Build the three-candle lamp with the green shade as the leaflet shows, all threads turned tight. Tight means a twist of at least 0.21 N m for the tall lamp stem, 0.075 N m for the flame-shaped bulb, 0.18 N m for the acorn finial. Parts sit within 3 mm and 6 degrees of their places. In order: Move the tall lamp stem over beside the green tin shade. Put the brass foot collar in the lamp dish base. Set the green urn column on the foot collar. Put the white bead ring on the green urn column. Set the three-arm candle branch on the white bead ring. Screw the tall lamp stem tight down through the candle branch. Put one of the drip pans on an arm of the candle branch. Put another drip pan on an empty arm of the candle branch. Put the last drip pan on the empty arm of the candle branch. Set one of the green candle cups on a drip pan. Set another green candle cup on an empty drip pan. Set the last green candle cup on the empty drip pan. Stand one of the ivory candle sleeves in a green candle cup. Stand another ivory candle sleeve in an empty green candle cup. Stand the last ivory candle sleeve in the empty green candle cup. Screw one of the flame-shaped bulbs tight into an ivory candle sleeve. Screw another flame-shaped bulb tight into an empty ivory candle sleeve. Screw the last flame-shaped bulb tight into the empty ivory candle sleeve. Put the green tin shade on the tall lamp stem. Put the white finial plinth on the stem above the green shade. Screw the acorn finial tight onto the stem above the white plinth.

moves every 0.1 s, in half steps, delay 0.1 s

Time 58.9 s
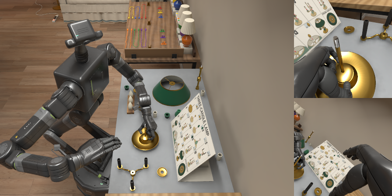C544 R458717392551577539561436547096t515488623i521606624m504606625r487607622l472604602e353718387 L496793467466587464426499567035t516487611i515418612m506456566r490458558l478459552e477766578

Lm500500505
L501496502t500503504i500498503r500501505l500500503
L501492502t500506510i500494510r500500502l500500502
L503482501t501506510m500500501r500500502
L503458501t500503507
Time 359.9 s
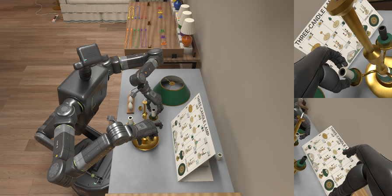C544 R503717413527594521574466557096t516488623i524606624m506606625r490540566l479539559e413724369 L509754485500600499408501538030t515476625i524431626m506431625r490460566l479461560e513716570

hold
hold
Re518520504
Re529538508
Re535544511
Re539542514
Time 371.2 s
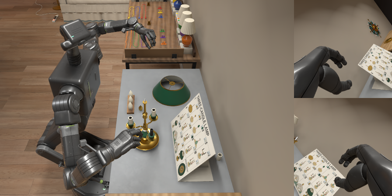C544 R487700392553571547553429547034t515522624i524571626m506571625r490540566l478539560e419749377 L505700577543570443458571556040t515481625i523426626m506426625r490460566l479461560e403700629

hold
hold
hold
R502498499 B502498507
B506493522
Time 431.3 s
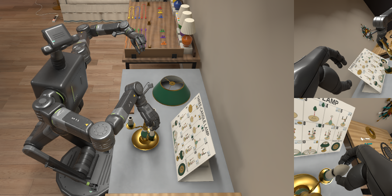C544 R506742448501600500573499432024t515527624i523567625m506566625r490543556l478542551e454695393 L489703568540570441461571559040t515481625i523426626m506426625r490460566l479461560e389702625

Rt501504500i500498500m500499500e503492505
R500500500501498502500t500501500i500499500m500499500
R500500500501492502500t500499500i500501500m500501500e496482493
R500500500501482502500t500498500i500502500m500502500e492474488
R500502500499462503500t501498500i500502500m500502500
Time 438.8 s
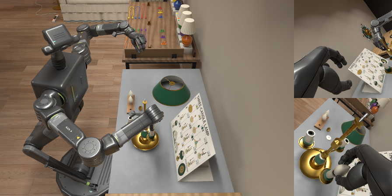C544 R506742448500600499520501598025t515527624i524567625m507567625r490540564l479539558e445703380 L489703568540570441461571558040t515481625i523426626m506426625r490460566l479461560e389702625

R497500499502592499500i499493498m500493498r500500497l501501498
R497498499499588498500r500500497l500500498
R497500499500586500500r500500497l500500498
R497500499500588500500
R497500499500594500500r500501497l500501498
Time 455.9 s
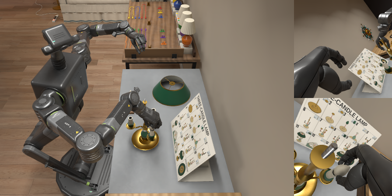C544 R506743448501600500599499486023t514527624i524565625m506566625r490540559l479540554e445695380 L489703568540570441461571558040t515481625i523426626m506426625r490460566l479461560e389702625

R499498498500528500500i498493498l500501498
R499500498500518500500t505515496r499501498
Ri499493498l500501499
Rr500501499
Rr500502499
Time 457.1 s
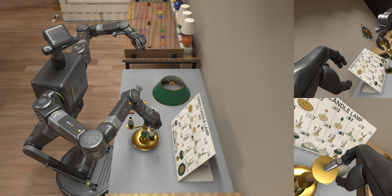C544 R506743448500600499598500479028t513525624i524568625m507568625r490542556l478542551e447695382 L489703568540570441461571559040t515481625i523426626m506426625r490460566l479461560e389702625

R499498498501436502500t501495500i500505500m500505500r500499504l501498502
R500498496500430500500l500499503
R501498497502446499500t501498500r500499507l501498506
R501498497502474499500t501500500r500499505l500499504
Rr500500504
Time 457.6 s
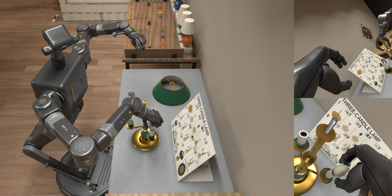C544 R506743448500600500596500529037t514520624i524573625m507573625r490541562l479540556e440695375 L489703568540570441461571559040t515481625i523426626m506426625r490460566l479461560e389702625

Rr500500502l500500502
Rr500500502
Rt500503500i500497500m500497500l501500502
R497500499t500505500i500495500m500495500r500500501
Ri500495500m500495500
Rt500504500i500495500m500495500
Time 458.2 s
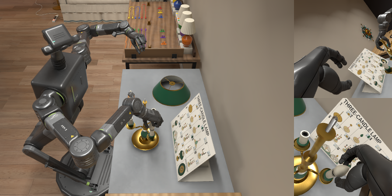C544 R506743448500600500596500529032t515523624i524570625m507570625r490540565l479539559e440696374 L489703568540570441461571558040t515481625i523426626m506426625r490460566l479461560e389702625

R497498499500502500500t500504500i500495500m500495500
R499498498500512500500t501504499i499498499m500498499
R499500498500522500500t502515496i499493498m499493497r500500498l500500499
R499500498500526500500t503525491i498489496m499488494r500500497l500500497
R499498498500528500500i498488497
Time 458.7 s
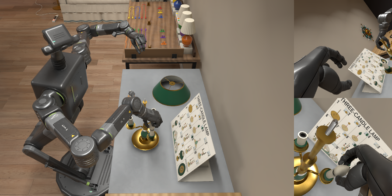C544 R506743449500600500598501522025t514527624i524566625m506567625r490541565l479539559e441696375 L489703568540570441461571559040t515481625i523426626m506426625r490460566l479461560e389702625

R499498498500530500500t504520494i498490497m500490496r500500497l501500498
R501498497500528500500t506522493i498489497m500488496r500500497l501501498
R500498496500522500500t507521493i498490497l501501498e511490512
R500498496500514500500t507520494i498491497m499489496r500500497l500500498
R498498496500510500500t507518494i499492497m499490496l500500498
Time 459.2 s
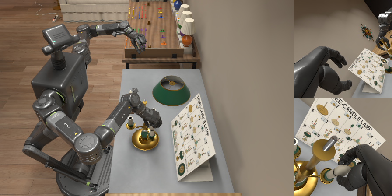C544 R506743449499600500600501500022t512528624i524565625m507566625r490541561l479540555e444695378 L489703568540570441461571558040t515481625i523426626m506426625r490460566l479461560e389702625

R498498496500510500500t506517495i499492498m499491496r500501497l500500498
R499498498500510500500t506516495i499493498l500501498
R499498498500510500500
R499498498500512500500r499501498l500501499
R499498498500498500500t507516496m500491497
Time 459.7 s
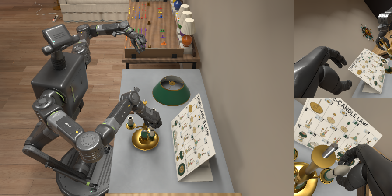C544 R506743449500600500599500490023t513528624i525565625m506567625r490541557l479541552e445694380 L489703568540570441461571559040t515481625i523426626m506426625r490460566l479461560e389702625

Rr499501499l500501499
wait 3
Rt505511497i498495498m499494498
R499500498500502500500t501503500i500499500m500499500
Rt500499500i500501500m500501500
R499500498500500500500t500499500i500501500m500501500
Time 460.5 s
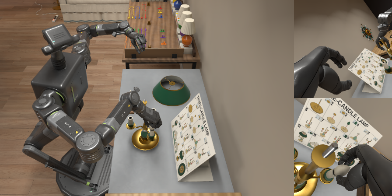C544 R506743449500600500600500491024t513528624i524566625m506567625r490542556l478542551e445695380 L489703568540570441461571559040t515481625i523426626m506426625r490460566l479461560e389702625

Rt501498500i500502500m500502500
Rt501498500i500503500m500502500
Rt501496500i500504500m500504500
Rm500503500r500499502l500499501
Rt501497500i499502500r501497503
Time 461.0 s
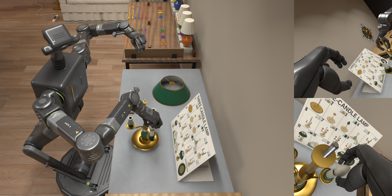C544 R506743449500600500600500491032t513523624i525570625m506571625r490542556l478542551e445695380 L489703568540570441461571559040t515481625i523426626m506426625r490460566l479461560e389702625

Ri499501500r500499506l500499504
Ri499501500r500499504l501497504
R500496500r500500503l501498506
Rt501500500r500500502
Rr500500502
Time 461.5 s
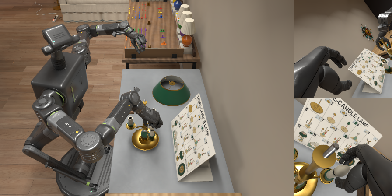C544 R506743449500600500600500491036t514522624i524572625m506572625r490540562l479539557e445695380 L489703568540570441461571559040t515481625i523426626m506426625r490460566l479461560e389702625

Rr500500502l500500502
Rr500500502
Rr500500502
R499496498t500494500i500506500m500506500 L499500498500502500500t500501500i500499500m500499500
R499490498t500493500i500507500 L499502498501504502500
R499470498m500505500 L498510496504512503500e517508502
R499442498 L495522494508524503500e534508505
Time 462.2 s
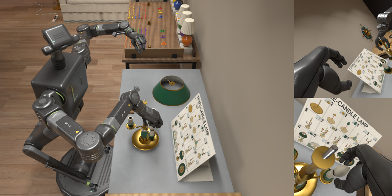C544 R506742449500600500600500491044t515517624i524577625m506577625r490540566l478539560e445694380 L489704568539571441461571559041t515481625i523425626m506425626r490460566l479461560e390702625

R500418496 L493536495513536504500e549500504
R497402495501498497500 L492548493517548507500
R486412482500494496500 L491556491519554506500
R470432464500486491500 L490558489521558505500
R449458441501476484500e421496430 L487558489521558502500
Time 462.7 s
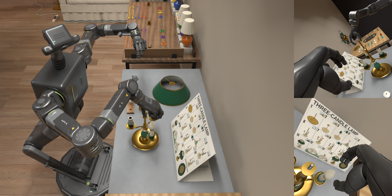C544 R505722448502600500600498493049t515515624i524579625m506578625r490540566l478539560e443685379 L486715567515579440482562577041t515481625i523425626m506425626r490460566l479461560e404701626

R430482421502468477500e383518408 L486558487522558500500
R417494408503464471500 L484560486521558498500
R411502402505460470500 L483560489522558495500
R414502403508460471500 L484558490521558493500
R417502405509460473500 L486556489519556493500
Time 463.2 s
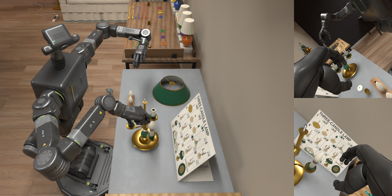C544 R488717428522597505595477521049t515515624i524579625m506578625r490540566l478539560e409691356 L482731565487589457527545585041t515481625i523425626m506425626r490460566l479461560e425697623

R423502411510464477500 L486552491516550492500
R435500421510468479500 L489546492513544491500
R444498430511472481500e376514521 L489540492511540490500
R448500430511474483500e405526524 L489540492511538490500
R446502426511474483500e422546527 L489542492511540490500e515502490
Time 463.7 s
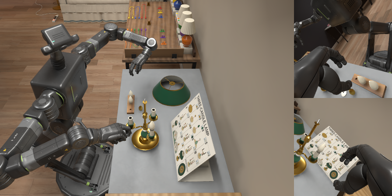C544 R471717409537591520579458544049t515515624i524579625m506578625r490540566l478539560e363697355 L478744564479595476562532571041t515481625i523425626m506425626r490460566l479461560e438697618

R442502426513470482500e443554525 L489544492510542488500e531494482
R441502429516468483500e457546522 L486550491511548486500
R445502432515470486500e474534516 L484556490511554481500
R461500450510478488500e488520508 L482558491508556480500
R478500471505486493500e499512503 L481560494506556481500
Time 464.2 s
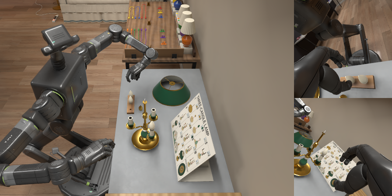C544 R456717390544580541559440554049t515515624i524579625m506578625r490540566l478539560e348709361 L475757562484598492589518543041t515481625i523425626m506425626r490460566l479461560e445697613

R492500488 L484554495502550483500
L487546496502542486500
L492532497500530491500
R501498502 L496516500500516496500
L498506501501506497500
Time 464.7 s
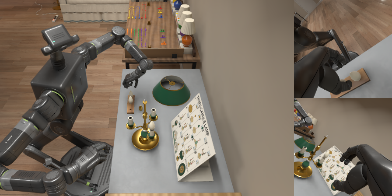C544 R452717385544576548551435557049t515515624i524579625m506578625r490540566l478539560e348710361 L471771561499600500600501498041t515481625i523425626m506425626r490460566l479461560e450700610

hold
hold
hold
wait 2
R504500503
L502500504
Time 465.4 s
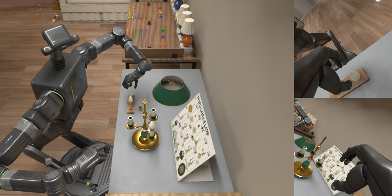C544 R452717385543576548551435557049t515515624i524579625m506578625r490540566l478539560e348710361 L471772561500600501600500495041t515481625i523425626m506425626r490460566l479461560e450700610

hold
R501498502
hold
Lt500499500i500501500
L499500498t500500499
L496504497
L496514497497500499500
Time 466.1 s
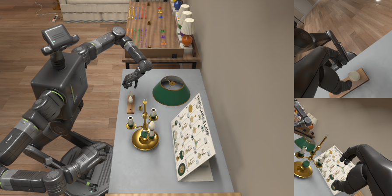C544 R452717385543576548551435557049t515515624i524579625m506578625r490540566l478539560e348710361 L471772561500600501600500496041t515481624i523426626m506425626r490460566l479461560e449700610

L496528497
L497542499t500500501
L500554500
L500554500
L500546500e512510489
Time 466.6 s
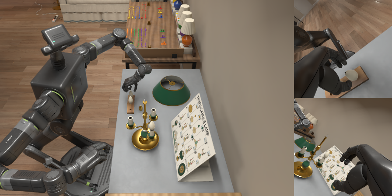C544 R452717385543576548551435557049t515515624i524579625m506578625r490540566l478539560e348710361 L470781560500600499600500496041t515481624i523426626m506425626r490460566l479461560e451703609

L501532502
L503518501500500500500
hold
L500502500
hold
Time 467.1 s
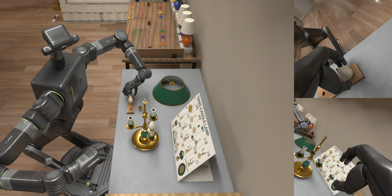C544 R452717385543576548551435557049t515515624i524579625m506578625r490540566l478539560e348710361 L470788560500600500600500495041t515481625i523426626m506425626r490460566l479461560e453705607

hold
L501498502t500498500i500502500m500501500
Lt500494500i500507500m500505500
L501498502500502500500
L500500500500500500500t500494500i500507500m500505500
L500500500500498500500t500495500i500507500m500506500
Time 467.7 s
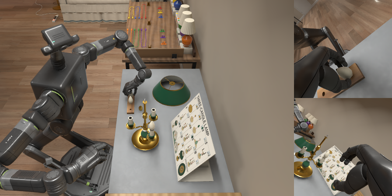C544 R452717385543576548551435557049t515515624i524579625m506578625r490540566l478539560e348710361 L470788561500600500600500495030t515476625i523432626m506429626r490460566l479461560e453705608

Lt500495500i500507500
Lt500500499i500502499m500506500
Lm500506500
L503500501500502500500t501493498i500506498m500502499
Lt501487498i499508499r500500498l500500498
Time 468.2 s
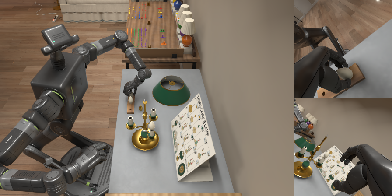C544 R452717385543576548551435557049t515515624i524579625m506578625r490540566l478539560e348710361 L469788560500600500600500496026t515477625i524435626m506436626r490460566l479461560e452705608

Lt501486498m500502498r500500497
Lt501488498l501500497
L500498500i499508498r500500497
L500492500i499509497m500504498r500500497l501500498
L501472502r500500497l500500498
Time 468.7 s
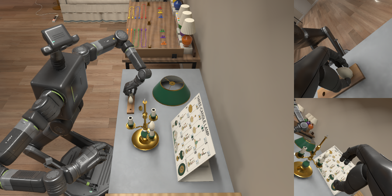C544 R452717385543576548551435557049t515515624i524579625m506578625r490540566l478539560e348710361 L470788560500600500600500495024t515474625i524436627m506435625r490460563l479461557e453705608

L501446502t501488498r500500497l500500498
L501418497500496500500t502488497r500500497l500500498
L502394490500490500500t502487497l500499498
L504380478500478500500t502486497r500499498l500499498e486460512
L506376463501464502500t502485497i498509498m500504499l500499498
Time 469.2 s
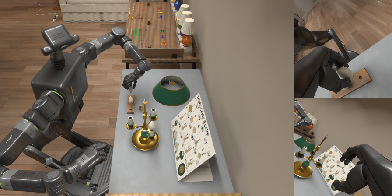C544 R452717385543576548551435557049t515515624i524579625m506578625r490540566l478539560e348710361 L470769559501600500600499500023t514474625i525437626m507435625r491460559l479460553e449700611

L506376450499452503500r499499498
L506378441499442503500t503486496i498510497l500499499
L507388436500436500500m499505498r499499499l500499499
L508404433500434500500e501468497
L508432433498436501500e499474498
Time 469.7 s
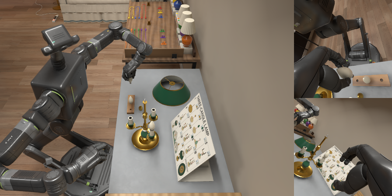C544 R452717385543576548551435557049t515515624i524579625m506578625r490540566l478539560e348711361 L471738545501600500588499547023t515474625i524436626m506435625r490459556l478458551e447692612

L508460433498436501500r500498499e496484500
L508484433498436501500e499490498
L508496433498436501500
R501498502500498500500 L509498435498436501500
L509500435500434500500
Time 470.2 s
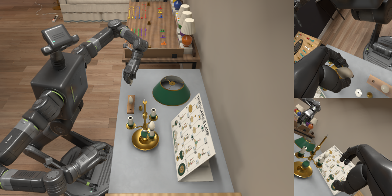C544 R452717385543576548551435557049t515515624i524579625m506578625r490540566l478539560e348710361 L473730527500600500549500587023t515474625i524436626m506436625r490457556l478458551e447687611

L508500433499434498500
L508502433499434498500e511476487
L507502436497436499500e516466478
L508500433497436499500
L508500433499436498500
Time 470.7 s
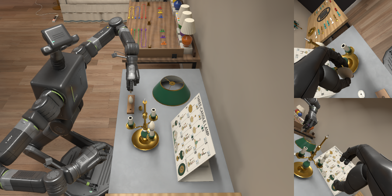C544 R452717385543576548551435557049t515515624i524579625m506578625r490540566l478539560e348710361 L475730510500600501492499600023t515474625i524436626m506436625r490457556l478458551e450682608

L508500433500436500500
L507500436500436500500
L507500436497436499500
L506498434497434499500
L506498434498434501500
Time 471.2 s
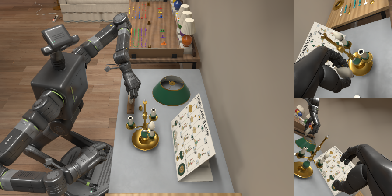C544 R452717385543576548551435557049t515515624i524579625m506578625r490540566l478539560e348710361 L477730492500600501438500579023t515474625i524436626m506436625r490457556l478458551e461669592

L507498436500436500500e540454376
L508500437500436500500e530458370
L506504443499440498500e521468375
L504514451500450500500e515484389
L503520467498464501500e510498418
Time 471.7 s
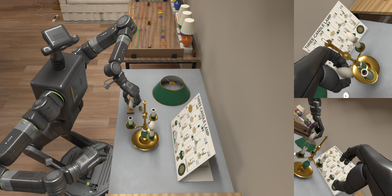C544 R452717385543576548551435557049t515515624i524579625m506578625r490540566l478539560e348710361 L478731475500600501406500534023t515474625i524436626m506436625r490457556l478458551e471658560

L502522483498480501500t502486497m501503499
L503518496499492498500
hold
L501502502500500500500
R501498502
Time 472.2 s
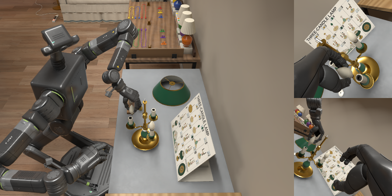C544 R452717385543576548551435557049t515515624i524579625m506578625r490540566l478539560e348710361 L479735471500600500402500521023t515474625i524437626m507436625r490457556l478458551e473658549

hold
L498498501
L497500499
L495500498498500501500
L495502498
